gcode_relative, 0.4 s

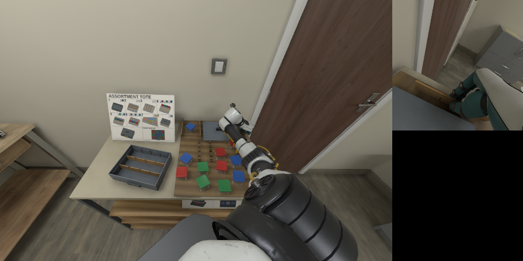R 345 -715 40, 13 -20 -97, -64 -76 7, 0, tips 15 37 125, 24 52 126, 7 53 126, -10 40 66, -21 39 59. Base. Head -40 43. Camera 61 -59 661, 55 -46 -69, -64 -77 1

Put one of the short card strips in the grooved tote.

G91 G1 X-0.3 Y-0.1 Z3.3 A0.0 B0.0 C0.0 S0.3
M100 (thumb) 0.8 8.6 -3.6
M100 (index) -1.2 -4.2 -2.4
M100 (middle) -1.0 -3.4 -2.5
M100 (ring) 0.1 -0.2 -3.9
M100 (little) 0.7 0.1 -3.4
